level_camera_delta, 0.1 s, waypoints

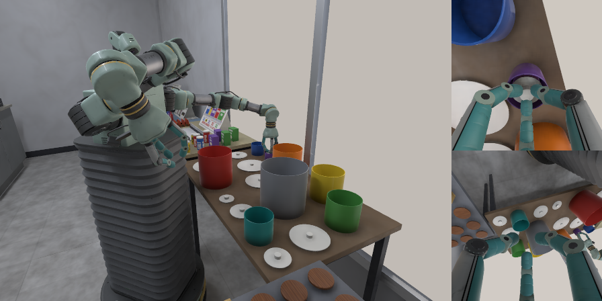R -141 225 582, 33 87 38, 19 -45 87, 28, tips 0 -22 146, 19 11 147, -19 11 147. L 256 528 1411, 1 100 -1, 84 0 54, 14, tips 0 15 145, 13 -8 145, -13 -8 146. Base. Camera 589, -1 34 94, 100 3 0

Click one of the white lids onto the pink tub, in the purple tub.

R500500500500500500501i500500500m500500500 L500502501501501501504t500475484i470517476m529519476 B500500500
